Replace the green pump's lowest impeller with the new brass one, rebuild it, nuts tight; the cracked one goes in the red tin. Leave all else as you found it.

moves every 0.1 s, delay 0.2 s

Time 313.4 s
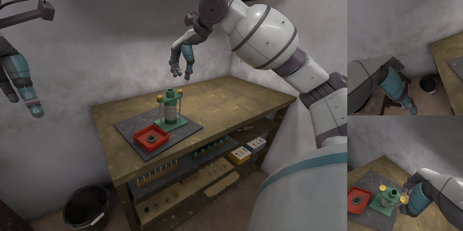C532 R505545403500600500442500581039t521528653i534587654m509588654e615549354 L406543334500600500578499438119t522514652i530370654m506370654e370511218

hold
hold
hold
hold
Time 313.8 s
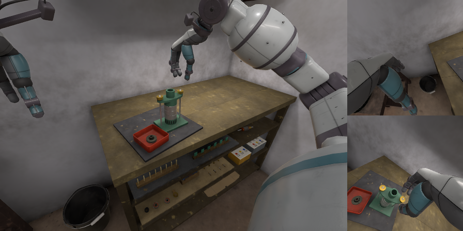C532 R505545403500600500442500581039t521528653i534587654m509588654e615549354 L406543334500600500578499438119t522514652i530370654m506370654e370511218

done
